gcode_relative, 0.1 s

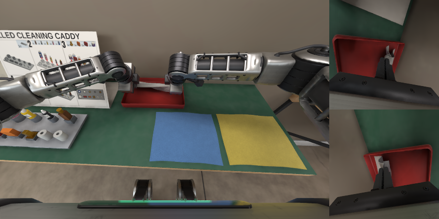R 533 -48 56, 56 -3 -83, -83 4 -56, 2. L 541 146 56, 56 -3 -83, 83 -5 56, 1. Base. Head 0 52. Camera 115 0 411, 62 0 -79, 0 -100 0

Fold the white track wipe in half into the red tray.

T1 G91 G1 X-3.1 Y0.1 Z-1.2 A0.0 B0.0 C0.0 S0.0
T2 G91 G1 X-2.5 Y0.5 Z-1.2 A0.0 B0.0 C0.0 S0.0
